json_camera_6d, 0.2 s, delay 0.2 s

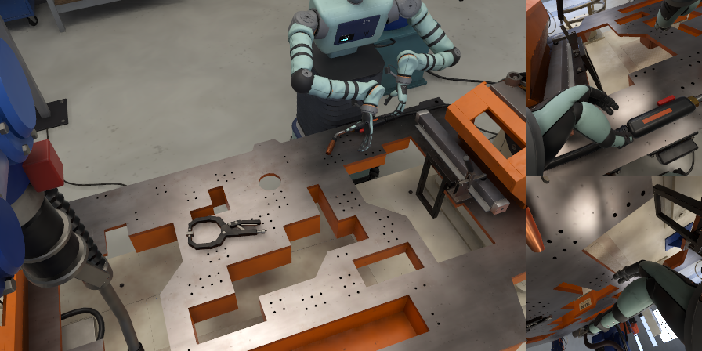R 350 -136 1837, -73 64 -22, 60 77 22, 80, tips 13 -7 104, 18 85 105, 3 86 105. L 536 -285 2018, -46 57 68, -39 -82 42, 43, tips 13 -11 105, 18 -67 105, 3 -68 105. Base. Camera 1435, -6 -66 -75
{"right": {"position": [0.350, -0.136, 1.837], "rotation": [-0.313, -0.029, 0.949, 0.602, 0.767, 0.221], "gripper": 0.080, "thumb": [0.013, -0.007, 0.104], "index": [0.018, 0.085, 0.105], "middle": [0.003, 0.086, 0.105]}, "left": {"position": [0.536, -0.285, 2.018], "rotation": [-0.798, 0.074, -0.597, -0.390, -0.820, 0.419], "gripper": 0.043, "thumb": [0.013, -0.011, 0.105], "index": [0.018, -0.067, 0.105], "middle": [0.003, -0.068, 0.105]}, "base": [0.000, 0.000, 0.000]}

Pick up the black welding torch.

{"right": {"position": [0.373, -0.159, 1.863], "rotation": [-0.043, 0.006, 0.999, 0.664, 0.747, 0.025], "gripper": 0.063, "thumb": [0.013, 0.000, 0.104], "index": [0.018, 0.074, 0.105], "middle": [0.003, 0.077, 0.105]}, "left": {"position": [0.553, -0.289, 2.027], "rotation": [-0.796, 0.048, -0.604, -0.361, -0.838, 0.409], "gripper": 0.044, "thumb": [0.013, -0.011, 0.105], "index": [0.018, -0.067, 0.105], "middle": [0.003, -0.068, 0.105]}, "base": [0.000, 0.000, 0.000]}
